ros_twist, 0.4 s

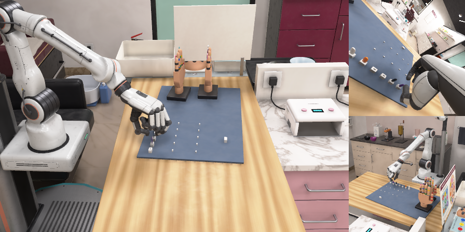R 526 -139 54, 9 -22 -97, 99 -11 12, 7, tips 24 46 155, 25 88 157, 9 62 105, -14 57 93, -30 55 84. Base. Camera 714 -1308 823, -8 86 -50, 100 8 -2

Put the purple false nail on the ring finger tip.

twist: {linear: {x: -0.001, y: 0.000, z: -0.035}, angular: {x: 0.00, y: 0.00, z: 0.00}}
gripper: {position: 0.007}
thumb: {thumb_x: 0.000, thumb_y: 0.000, thumb_z: 0.000}
index: {index_x: 0.000, index_y: 0.000, index_z: 0.000}
middle: {middle_x: 0.000, middle_y: 0.000, middle_z: 0.000}
ring: {ring_x: 0.000, ring_y: 0.000, ring_z: 0.000}
little: {little_x: 0.000, little_y: 0.000, little_z: 0.000}
cmd_vel: {linear: {x: 0.000, y: 0.000}, angular: {z: 0.000}}
